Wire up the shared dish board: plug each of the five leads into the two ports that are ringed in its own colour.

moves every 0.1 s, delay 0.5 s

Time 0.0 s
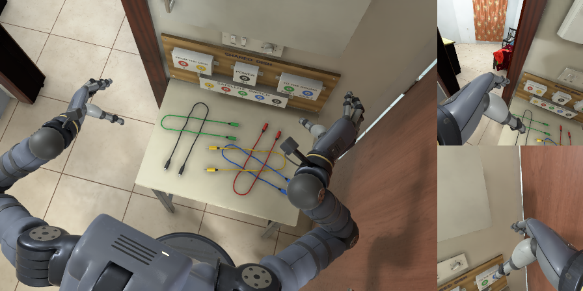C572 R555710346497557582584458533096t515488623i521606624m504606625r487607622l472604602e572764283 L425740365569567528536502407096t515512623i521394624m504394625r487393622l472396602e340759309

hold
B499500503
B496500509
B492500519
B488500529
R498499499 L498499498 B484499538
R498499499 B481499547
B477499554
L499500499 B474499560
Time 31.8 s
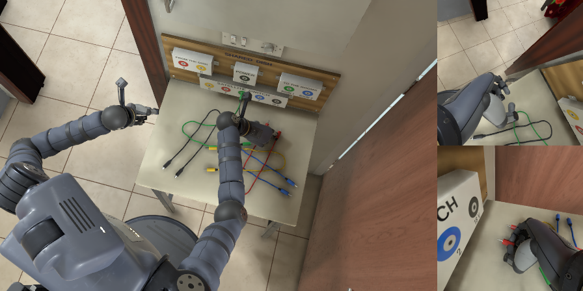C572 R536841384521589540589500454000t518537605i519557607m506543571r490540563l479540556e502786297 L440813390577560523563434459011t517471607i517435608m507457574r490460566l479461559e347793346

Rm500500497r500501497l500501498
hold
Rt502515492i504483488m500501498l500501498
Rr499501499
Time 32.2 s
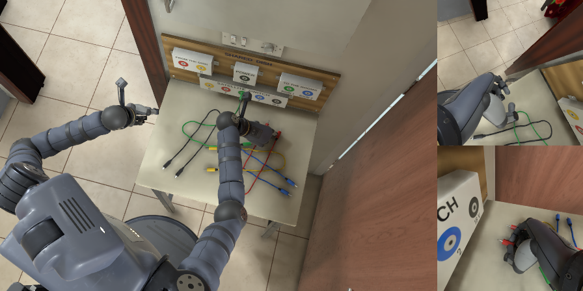C572 R536840384521589540589500454000t518536605i519557608m507544567r490540559l479540553e502786297 L440813390577560523563434459011t517471607i517435608m507457574r490460566l479461559e347793346

hold
Rt501515492m500501499r499502500
Rt501516491i504483487
R500494500t502519489i505480485r500501500 L498500500500499501500
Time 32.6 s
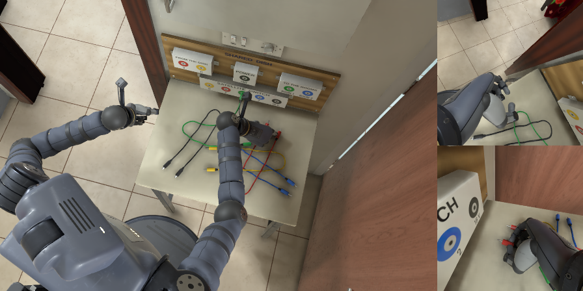C572 R536840384521589540589500454000t518536605i518557608m507544564r491541557l478541552e502786297 L440813390577560523563434459011t517471607i517435608m507457574r490460566l479461559e347793346

R500484499t503522486i506477481 L495500500500497502500
R500471498502500504500 L493500500500497502500
R500461496504498510500 L492500499500497502500
R497455495505496514500t503525483i506475478 L490500499500496503500
R494453496505495516500t504527480i507473475e518497491 L489500499499495504500
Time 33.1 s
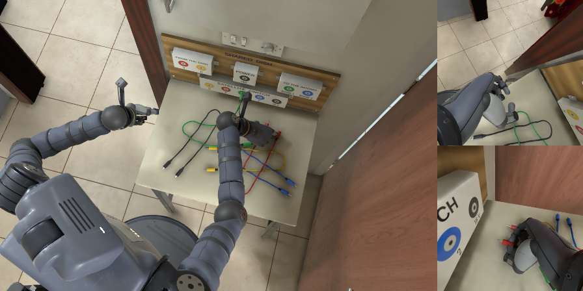C572 R536840384521589540589500454000t518536605i518557608m507545562r490543556l478542551e503786297 L440813390577560523563434459011t517471607i517435608m507457574r490460566l479461559e347793346

R484457500505495517500t504528479i507472473e511495498 L489501499499495504500
R473463504505496517500e501496504 L490501500499496503500
R462475508505496517500e498496506 L491501500499496503500
R456487511506495517500t504527480e503494504 L491500500500497503500
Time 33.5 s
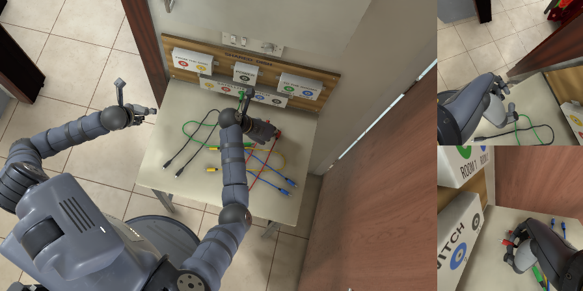C572 R535827383512589544589510455000t518536605i518557608m507545562r490543556l478542551e508787292 L437814390574562526567436462011t517471607i517435608m507457574r490460566l479461559e347793346

R454497512506495517500e506493503 L494500500500497502500
R454502512505495517500e506493503 L495500499500497502500
R456508517505495517500t505526481i508470472e505492505 L497500499
R461515522505496517500e497496507 L497500500500499501500
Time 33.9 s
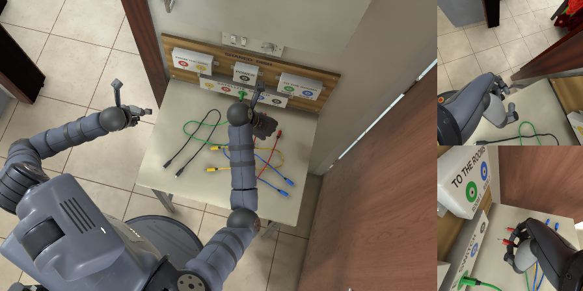C572 R526810383487585551586535463000t517537605i519558609m507545562r490543556l478542551e511785292 L432814390568566530573439468011t517471607i517435608m507457574r490460566l479461559e346793346

R474520524505497515500e490500507
R487523523504497512500 L498500500499499501500
R498520518502498507500
R502513512
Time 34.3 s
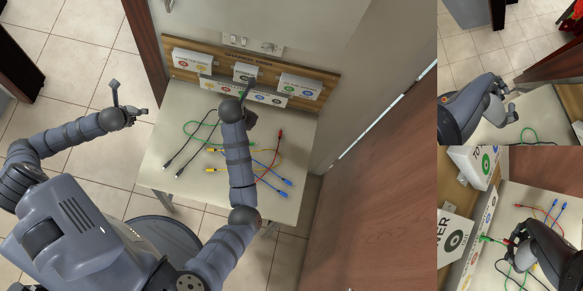C572 R503809390461573556575560474000t517538605i518559609m507545562r490543556l478542551e513782294 L429814390565569533576442471011t517471607i517435608m507457574r490460566l479461559e346793346

R502507507t505528477i508469473 L499500500
R501505504
Rt505526479i508470475
R501502501t504524482i507471477
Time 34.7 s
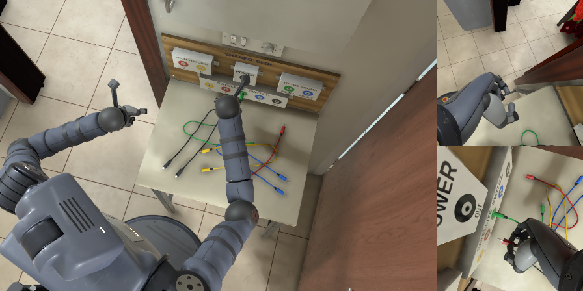C572 R495816399447563557565573480000t517538605i518559609m507545562r490543556l478542551e508782297 L428815390563570533577443473011t517471607i517435608m507457574r490460566l479461559e346793346

hold
hold
hold
hold
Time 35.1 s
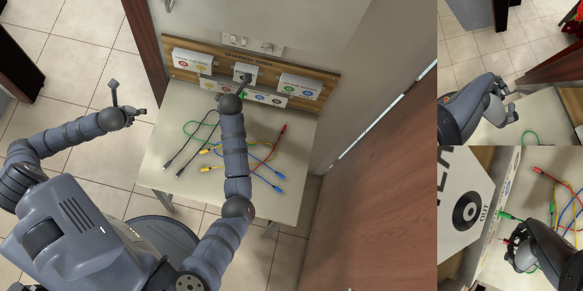C572 R495819401447562557565574480000t517539605i518559609m507545562r490543556l478542551e507781299 L428815390564570533577443473011t517471607i517435608m507457574r490460566l479461559e346793346

R500498502502499501500
R501497505503498501500
R502498506
R502498507t505525480i508470476
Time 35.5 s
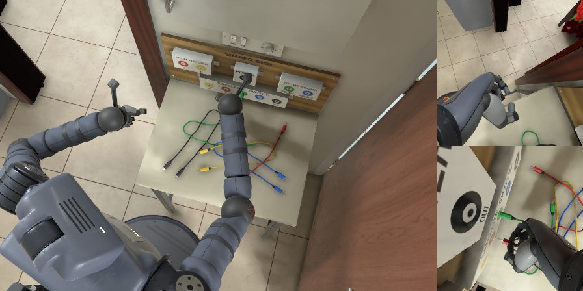C572 R495819402447562558565574480000t517539605i518559609m507545562r490543556l478542551e507781299 L428815390564570533577443473011t517471607i517435608m507457574r490460566l479461559e346793346

R502499507500499500500t505528477i508468472
R501499507
R502500505
R502500503
hold
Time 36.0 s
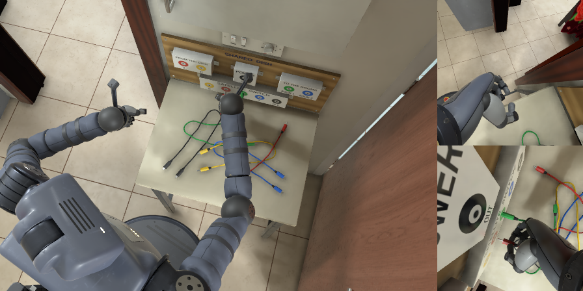C572 R496818403446560558564575483000t517539605i518559609m507545562r490543556l478542551e507780300 L428815390563570533577443473011t517471607i517435608m507457574r490460566l479461559e346793346

hold
hold
hold
R501500503499500500500
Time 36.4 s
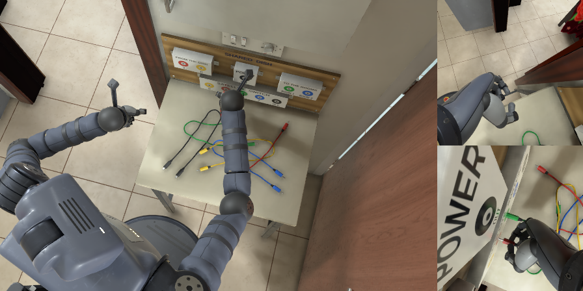C572 R496818405445560558564575483000t517540605i518560609m507545562r490543556l478542551e506779302 L428814390564570533577443473011t517471607i517435608m507457574r490460566l479461559e346793346

R502499505498503500500e501491507
R503498506497504500500e501488510
R504499508497504500500e500486511
R503499509497504501500e499486511
R504499510497503501500e498485512
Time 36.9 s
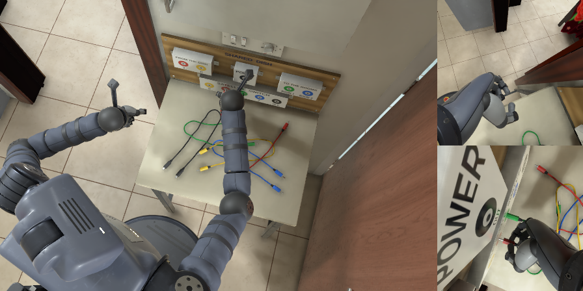C572 R496818406446561558564575482000t516540605i518561609m507545562r490543556l478542551e506779302 L428814390564570533577443473011t517471607i517435608m507457574r490460566l479461559e346793346

R504500510497502501500e497485512
R504500511e498486510
R504501511t509525480e498487509
R505501512e498487508
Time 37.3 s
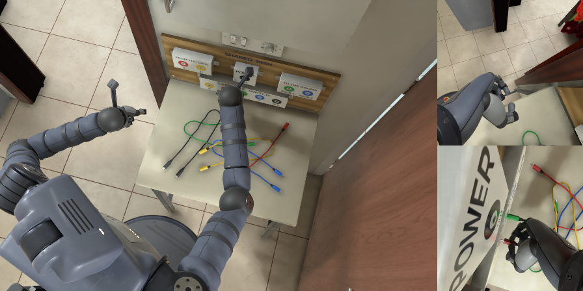C572 R496818407450563559562574474000t515541604i518561609m507545562r490543556l478542551e506774305 L427814390564570533577443473011t517471607i517435608m507457574r490460566l479461559e346793346

R505501513e497487509
R505502514e496487510
R504502512e497489508
R504502509e501494503
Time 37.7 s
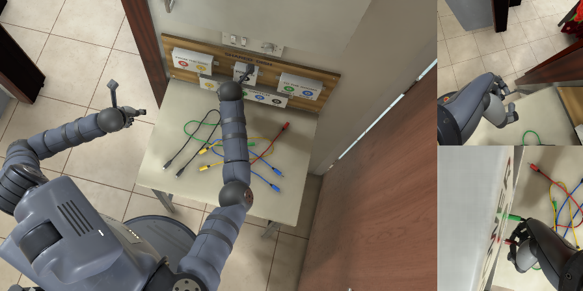C572 R497817408451564559561574470000t512542603i518562609m507545562r490543556l478542551e506770308 L427814390564570533577443472011t517471607i517435608m507457574r490460566l479461559e346793346

R503502506e504497500
R503502504e505498499
R502502502e505499498
R501502500e505499498
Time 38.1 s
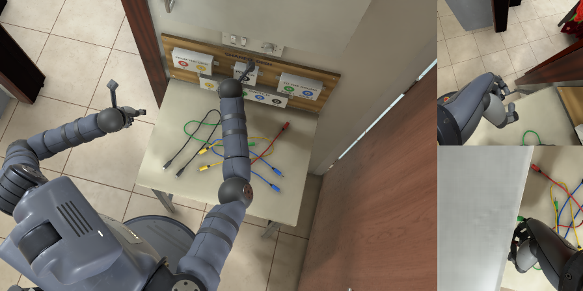C572 R497817410452565559561573469000t511542602i518562609m507545562r490543556l478542551e506767310 L427814389564570533577443472011t517471607i517435608m507457574r490460566l479461559e346793346

hold
hold
R502502501
hold
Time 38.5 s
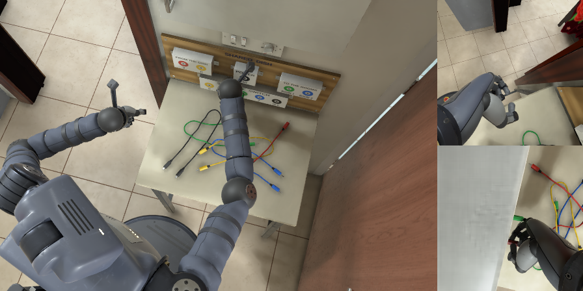C572 R497817410451564559561573470000t512542603i518562609m507545562r490543556l478542551e508767309 L427814390564570533577443473011t517471607i517435608m507457574r490460566l479461559e346793346

Rt506517489i505474484
R502502499t501504498i501493498
R501502498t500499500i500501500
Rt500498500i500503500
R501502496t500497500i500504500
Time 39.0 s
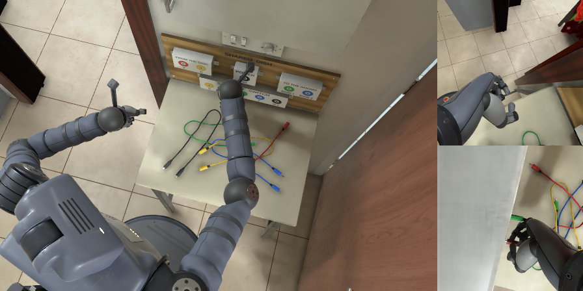C572 R497817409451564559561574471000t513542603i518562609m507545562r490543556l478542551e509767309 L427814390564570533577443473011t517471607i517435608m507457574r490460566l479461559e346793346

R502502489502498500500t499496501
R504502483503497500500t499497500i499503500
R506502479503497500500
R505501480503497500500t500498500i499502499m500500501r500500501l500500501
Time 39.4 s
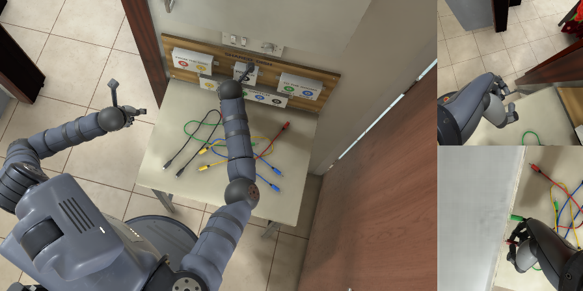C572 R497817409451564559561573471000t513540603i518563609m507545562r490543556l478542551e510767308 L428815390564570533577443473011t517471607i517435608m507457574r490460566l479461559e346793346

R504501487t503496502i500500499m500499505r500498503l500499504
Rt504496502i500499498m500498507r500497504l501497504
R502501498t504497502i500498499m500498508r500497504l500499504
R501502499t502498501m500500506r500499506l500500502
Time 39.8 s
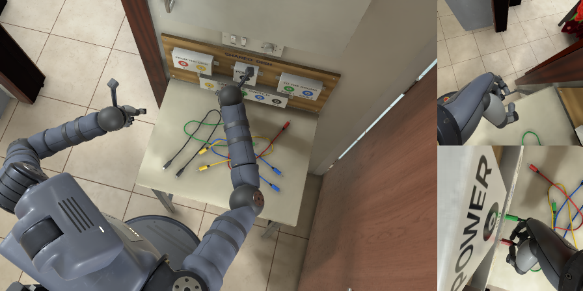C572 R497817404449562559563574476004t512537603i518565609m507545562r490543556l478542551e515772302 L428815390564570533577443473011t517471607i517435608m507457574r490460566l479461559e346793346

Rt502501501i500498500m500500505r500500506l501500505
Rt501504501i501496501l501499504
Ri501496500
R501500500t500503500i500496500
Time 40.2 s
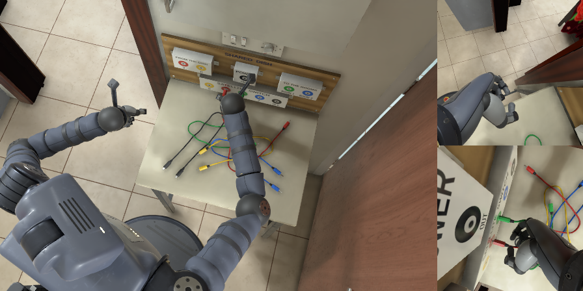C572 R498817401448562559563574478006t516532606i518563607m507543571r490540561l478540555e517773299 L428815390564570533577443473011t517471607i517435608m507457574r490460566l479461559e346793346

Rt500503498i500496498m500500499r500500499
Rt500498500i500499501m499500500r500501500
Rt501501498i501496498r500500499
Rt501510494i502489494m500500498r500500498l500501498
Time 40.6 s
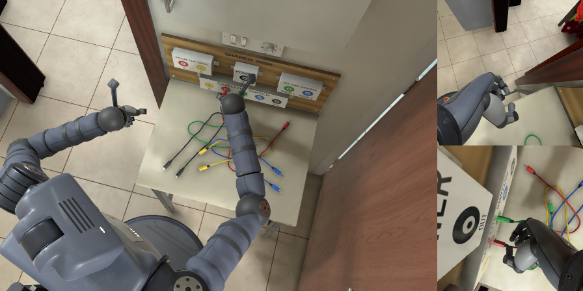C572 R498818401448562559563574477000t518535607i519559608m507543574r490540566l479539559e517774299 L428815390564570533577443473011t517471607i517435608m507457574r490460566l479461559e346793346

Rt500501501i500501501m500501500r500500501l501500500
Ri499505503r500500501l500500501
Ri498507504
R500501501i499505502m500500501
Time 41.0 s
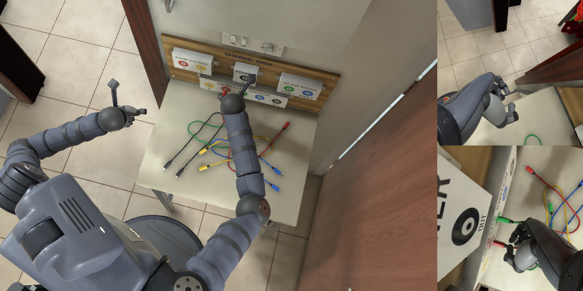C572 R498818401449562559563574477000t518536606i519556607m506543574r490540566l479539560e517774299 L428815390564570533577443473011t517471607i517435608m507457574r490460566l479461559e346793346

R499502501
R498503502
R497503503
R498502504499501500500i500500499
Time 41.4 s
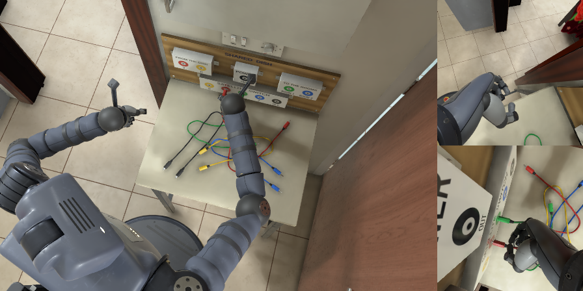C572 R498818401448562559563574477000t518537606i518557608m506544574r490540566l479539560e517774299 L428815390564570533577443473011t517471607i517435608m507457574r490460566l479461559e346793346

R500502506497502500500i500499499
R501501506496503501500
R502501506497503501500i500498500
R503501508497503501500
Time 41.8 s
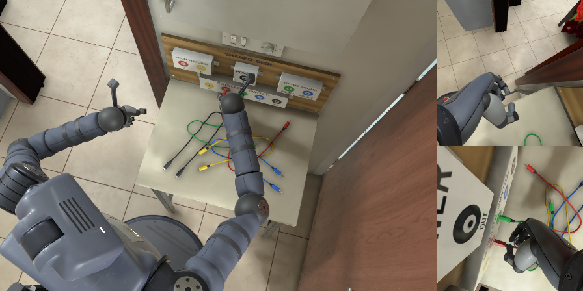C572 R497818402449562559563574477000t518537606i518560609m506544574r490540566l478539560e516773300 L428814390564570533577443473011t517471607i517435608m507457574r490460566l479461559e346793346

R503501509497503501500i500498499
R503501510498502501500t505500501
R504502511t507500501
R504502512t509498502
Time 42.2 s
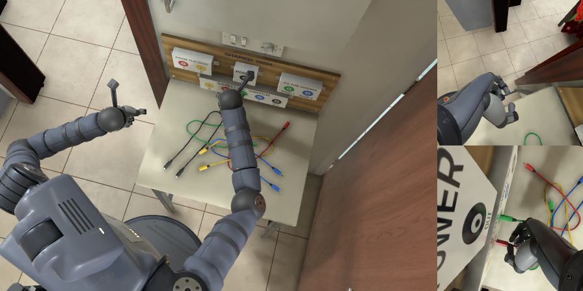C572 R497819403450564559562574472000t515537606i518559608m506544574r490540566l478539560e514772303 L428814390564570533577443473011t517471607i517435608m507457574r490460566l479461559e346793346

R505501513t508502501i501495498m500500499r500500499l501500499
R505501515t509507499i502492496m500500497r500500497l501500497
R506502516t509509497i502489493e494487511
R506502516i502489494m500500497r500500497l501500497e495486512
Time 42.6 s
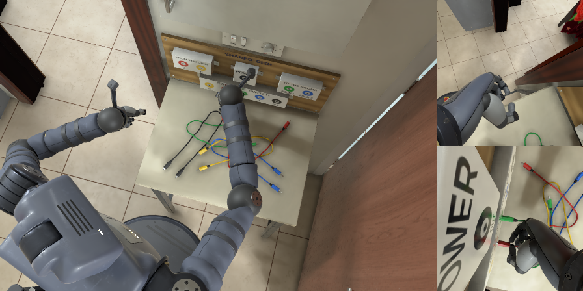C572 R497819405451565558560573468000t510537604i518558608m506544574r490540566l478539560e511770305 L427814390564570533577443473011t517471607i517435608m507457574r490460566l479461559e346793346

R507501517t512507499i502489494m500500497r500500497l501500497e494486511
R505502512i502490494m500500497r500500497e496491508
R505502510t512506500m500500497r500500497l500500498
R504502507i502491495m500500497r500500497l500500498
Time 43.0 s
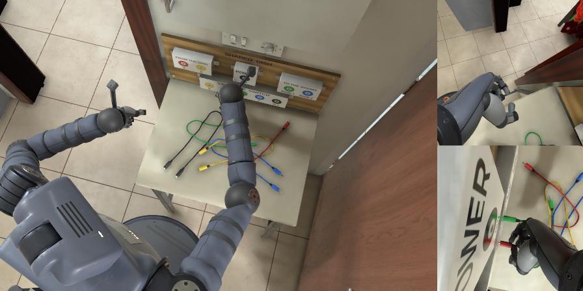C572 R497819406451565558560573467000t506538602i518557608m506544572r490540564l479539557e510768307 L427814389564569533577443472011t517471607i517435608m507457574r490460566l479461559e346793346

R503502505t512505500m500500497l500500498
R503502503m500500497r500501498l500501498
R502502502t511505501i501492496m500500497
Rt511504501i501493496m500501498r500501499
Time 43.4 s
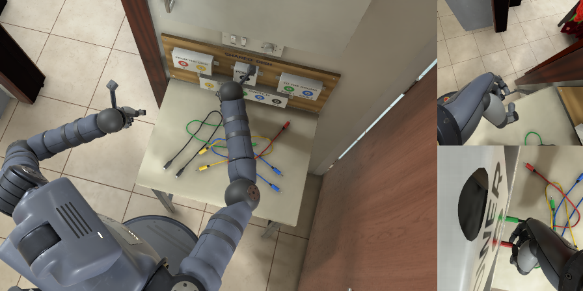C572 R498818407452565558560573467000t506538602i518557608m506544568r490540560l479539554e511766308 L427814389564569533577443472011t517471607i517435608m507457574r490460566l479461559e346793346

R503502503m500501498r499501499l500501499
Rt510503501i501495497
Rt510502501r500501499l500501499
R503501502t508502501i501496497m500500501r500501500l500501500
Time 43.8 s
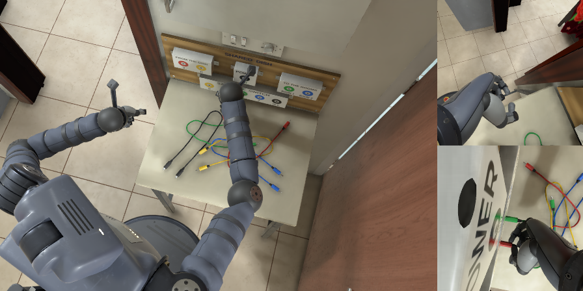C572 R498818406452565559560573468000t508538603i519557609m506544564r490540558l479540552e512767307 L427814390564570533577443473011t517471607i517435608m507457574r490460566l479461559e346793346

R502501499t508499502i500500498m500499504r500500502l500499501
R501501497t507494504i499505499m500499509r500499506l501498505
R502500498t506492503i498508500m500501508r500499505
Rt506492503i498509501m500500503l501499506
Rt507493502i499507500m500500502r500500502
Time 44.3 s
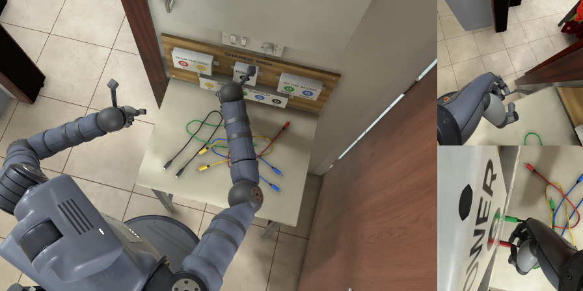C572 R498818406451565558560573468000t509537603i519557609m506545562r490542556l478541551e512767307 L427814390564570533577443473011t517471607i517435608m507457574r490460566l479461559e346793346

R502498498t508494502i499505500m500500502r500500502l500499502
R502494490500500500500t502499500r500500502l500500502
R504490482501498499500t499501499m500500502r500500502l500500501
R505488480503492498500r500500502 L501499499
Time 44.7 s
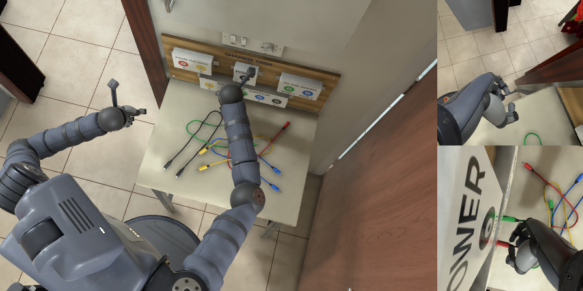C572 R497819405451565558560573468005t513533605i518562608m506545571r490541562l479540556e513768305 L428815390564570533577443473011t517471607i517435608m507457574r490460566l479461559e346793346

R504489481505487497500
R502489483506484496500t499501500
R501489483506483495500i500499500
R500490482506483495500i500498500e520499480
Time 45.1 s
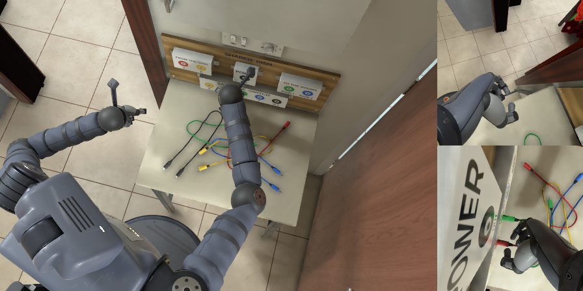C572 R497817403451565558560573469013t519527607i517567608m506544573r490541564l479539559e517769302 L428815391564570533577443473011t517471607i517435608m507457574r490460566l479461559e346793346

R500491482506483496500
R501491483507483496500
R500492483507483496500i500499500
R499492483506483496500
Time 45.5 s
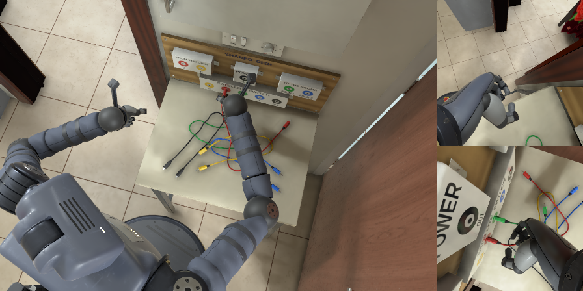C572 R499812395444564553569571486012t518529606i517568608m506544574r490541566l479539560e525771293 L428815390564570533577443473011t517471607i517435608m507457574r490460566l479461559e346793346

R498492482506483496500
R498493482507483496500
R497494482507483496500
R497495482506483495500
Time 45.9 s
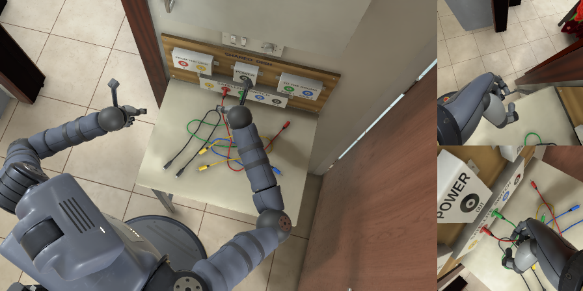C572 R498808387436563544574566511011t517529606i517566608m506544574r490541566l479539560e533771285 L428815390564570533577443473011t517471607i517435608m507457574r490460566l479461559e346793346

R497496482506483495500
R496497482507483496500e511495482
R495497481507483496500
R495497481506483496500
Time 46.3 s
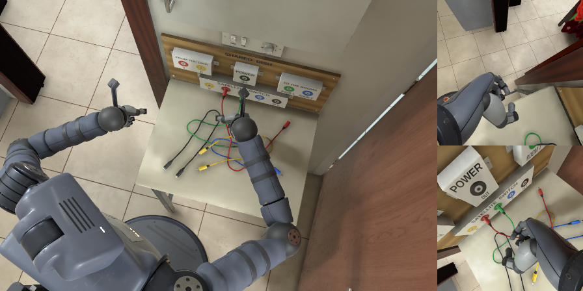C572 R497805378430564532571558539010t517529606i517565608m506544574r490541566l479539560e538771276 L428815390564570533577443473011t517471607i517435608m507457574r490460566l479461559e346793346

R494498482506483496500
R493499483507483496500
R493499482507484495500
R494499482506484495500
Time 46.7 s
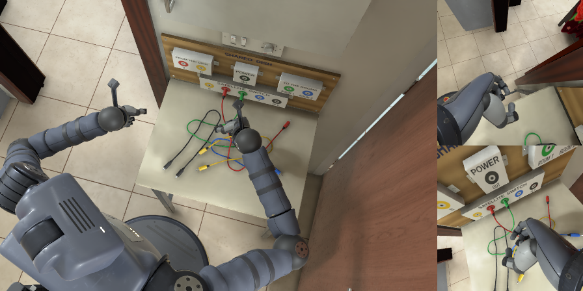C572 R496803371428566522564550559010t517529606i517565608m506544574r490541566l479539560e543769269 L428815390564570533577443473011t517471607i517435608m507457574r490460566l479461559e346793346

R494501482506483496500
R493503482506483496500
R492506484506483496500
R493510488507483496500
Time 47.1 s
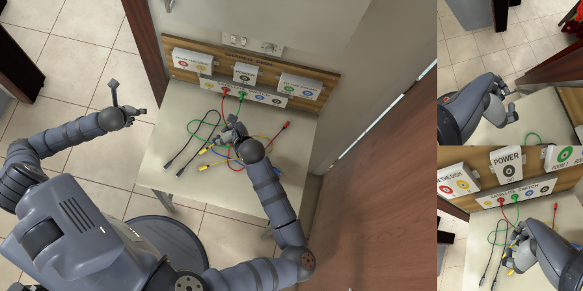C572 R493803362429570509548538579010t517529606i517565608m506544574r490541566l479539560e545768262 L428815390564570533577443473011t517471607i517435608m507457574r490460566l479461559e346793346

R495514494507483495500
R498517502506483495500
R499517508506483496500
R500516512507483496500
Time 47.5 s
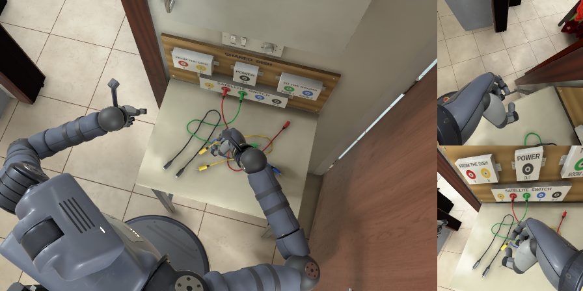C572 R490804355433574500531528591010t517529606i517565608m506544574r490541566l479539560e547768257 L428815390564570533577443473011t517471607i517435608m507457574r490460566l479461559e346793346

R500516513507483495500
R500515512507483495500
R500516511507483495500
R500517510507483495500
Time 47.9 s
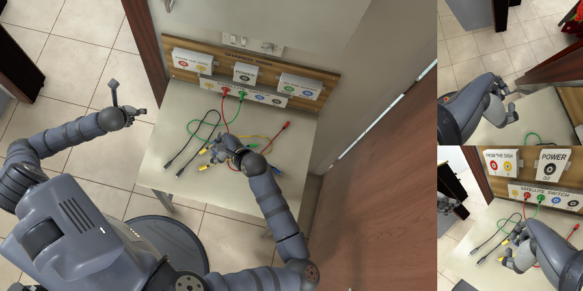C572 R489810353439579491509518598010t517529606i517565608m506544574r490541566l479539560e545770259 L428814390563570533577443473011t517471607i517435608m507457574r490460566l479461559e346793346

R500518509506484495500
R499518507506486496500e492504515
R499517505505489497500
R499516503503493498500
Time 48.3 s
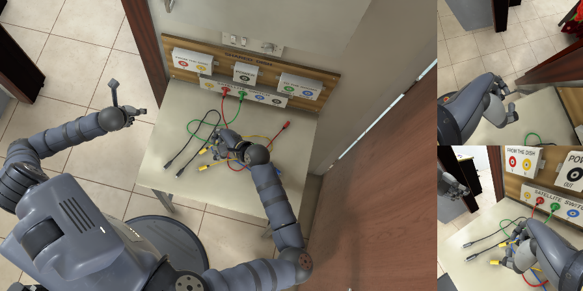C572 R489817358447584485485508598010t517529606i517565608m506544574r490541566l479539560e541772266 L428815390563570533577443473011t517471607i517435608m507457574r490460566l479461559e346793346

R498514500
R499510499
R499505499
hold
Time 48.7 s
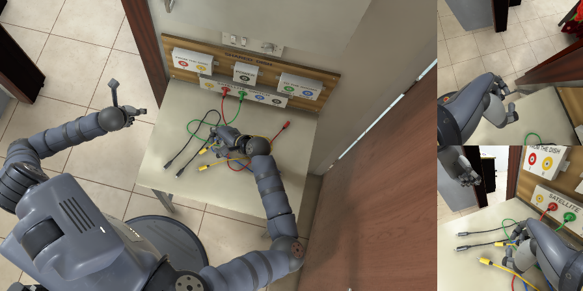C572 R489825361456588482463501593010t517529606i517565608m506544574r490541566l479539560e538775272 L428815390563570533577443473011t517471607i517435608m507457574r490460566l479461559e346793346

R500500500
hold
hold
R495502501501498498500
